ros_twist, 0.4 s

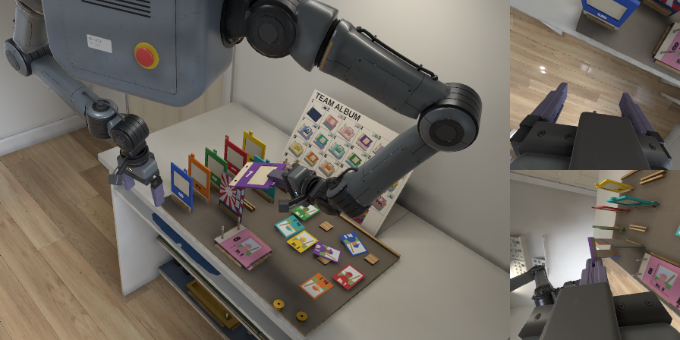R 217 -229 244, 47 81 -34, 11 -43 -89, 3. L 92 84 165, 17 -3 -99, -22 -98 0, 94. Base. Camera -803 -501 1053, 76 24 -60, 36 -93 8

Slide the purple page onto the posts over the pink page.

right_twist: {linear: {x: -0.161, y: 0.000, z: -0.105}, angular: {x: 0.62, y: 0.24, z: -0.56}}
right_gripper: {position: 0.000}
left_twist: {linear: {x: 0.000, y: 0.000, z: 0.000}, angular: {x: 0.00, y: 0.00, z: 0.00}}
left_gripper: {position: 0.094}
cmd_vel: {linear: {x: 0.000, y: 0.000}, angular: {z: 0.000}}
